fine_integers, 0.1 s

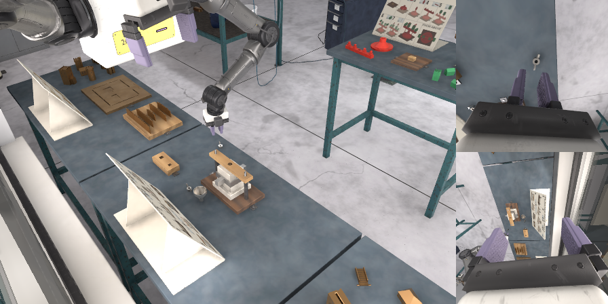R 580 -204 754, 9 10 -99, 9 -99 -9, 94. L 63 249 102, -14 6 -99, 38 92 0, 24. Base. Camera 1166 -525 1016, -63 48 -61, 63 77 -6
57961,-20377,75351,-30385,-1260,-1380,9400,6335,24944,10226,-5823,-29396,-417,2354,0,0,0

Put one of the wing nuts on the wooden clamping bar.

57968,-20378,75355,-30389,-1263,-1383,9400,6323,25972,8538,-6959,-30259,-157,2354,15,0,0
